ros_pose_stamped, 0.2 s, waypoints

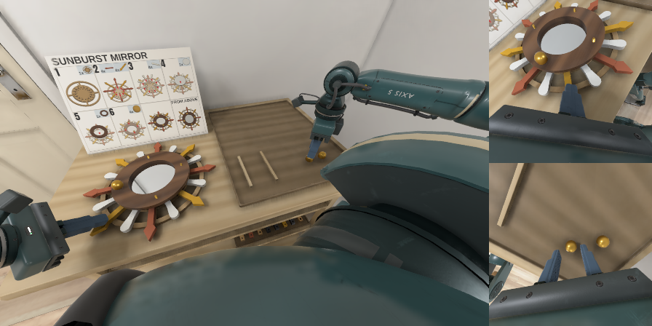R 272 -454 852, 1 0 -100, 49 -87 0, 38. L 422 113 836, 31 -65 -70, -94 -13 -30, 0. Base. Head -37 46. Camera 93 -49 1190, 56 -42 -72, -61 -80 0
right_pose: {position: {x: 0.2717, y: -0.4536, z: 0.8524}, orientation: {x: -0.967, y: -0.253, z: -0.004, w: 0.001}}
right_gripper: {position: 0.0379}
left_pose: {position: {x: 0.4218, y: 0.1129, z: 0.8358}, orientation: {x: 0.655, y: -0.648, z: 0.366, w: 0.131}}
left_gripper: {position: 0.0000}
base: {forward: 0.0000, left: 0.0000, turn_left: 0.000}
head: {pan: -0.650, tilt: 0.799}

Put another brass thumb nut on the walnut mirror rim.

right_pose: {position: {x: 0.2721, y: -0.4546, z: 0.8519}, orientation: {x: -0.968, y: -0.252, z: -0.003, w: 0.000}}
left_pose: {position: {x: 0.4219, y: 0.1128, z: 0.8328}, orientation: {x: 0.656, y: -0.649, z: 0.362, w: 0.131}}
left_gripper: {position: 0.0004}
base: {forward: -0.0001, left: -0.0001, turn_left: 0.000}
